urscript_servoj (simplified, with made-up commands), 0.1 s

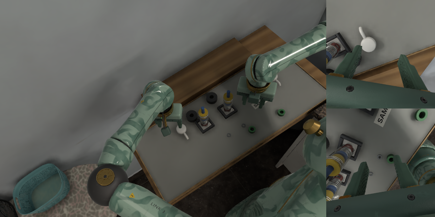R joints 92 33 -94 116 118 -104 -13, 396 -108 144, 0 0 -100, -78 -63 0, 44. L joints 103 34 -109 93 123 -90 46, 500 175 139, -1 1 -100, 61 79 0, 64. Torso joints 378. Base. Camera 112 248 978, 48 -9 -87, -50 -84 -19
right: servoj([1.6138, 0.5808, -1.6341, 2.0195, 2.0681, -1.8235, -0.2319])
right: rq_move(153)
left: servoj([1.8062, 0.5893, -1.9067, 1.6235, 2.1495, -1.5779, 0.8088])
left: rq_move(107)
set_torso([0.378])
set_base([0.000, 0.000, 0.0000])

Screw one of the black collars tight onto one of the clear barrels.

right: servoj([1.5566, 0.7303, -1.6530, 2.1400, 1.9906, -1.8016, -0.2691])
left: servoj([1.8044, 0.5553, -1.9280, 1.6024, 2.1395, -1.5366, 0.9626])
set_base([0.000, 0.000, 0.0001])
